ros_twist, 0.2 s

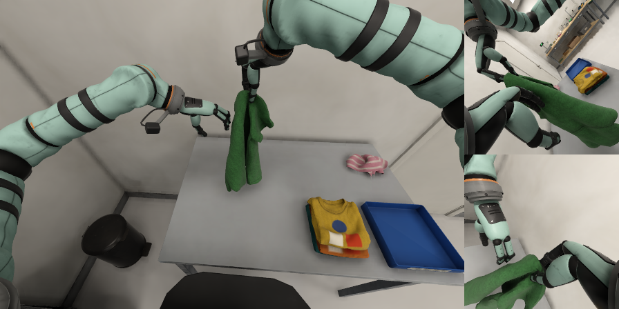R 484 -5 464, 0 -1 -100, 92 39 0, 0, tips 14 32 105, 19 43 106, 3 41 106. L 464 84 373, 19 -27 -95, -21 93 -30, 50, tips 13 -8 104, 17 -71 105, 3 -71 105. Base. Camera 95 7 672, 68 6 -73, 8 -100 0

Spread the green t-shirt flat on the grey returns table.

right_twist: {linear: {x: 0.000, y: 0.000, z: 0.000}, angular: {x: 0.00, y: 0.00, z: 0.00}}
right_gripper: {position: 0.000}
right_thumb: {thumb_x: 0.000, thumb_y: 0.000, thumb_z: 0.000}
right_index: {index_x: 0.000, index_y: 0.000, index_z: 0.000}
right_middle: {middle_x: 0.000, middle_y: 0.000, middle_z: 0.000}
left_twist: {linear: {x: 0.001, y: 0.009, z: 0.004}, angular: {x: -0.05, y: 0.02, z: 0.04}}
left_gripper: {position: 0.050}
left_thumb: {thumb_x: 0.000, thumb_y: 0.000, thumb_z: 0.000}
left_index: {index_x: 0.000, index_y: 0.000, index_z: 0.000}
left_middle: {middle_x: 0.000, middle_y: 0.000, middle_z: 0.000}
cmd_vel: {linear: {x: 0.000, y: 0.000}, angular: {z: 0.00}}
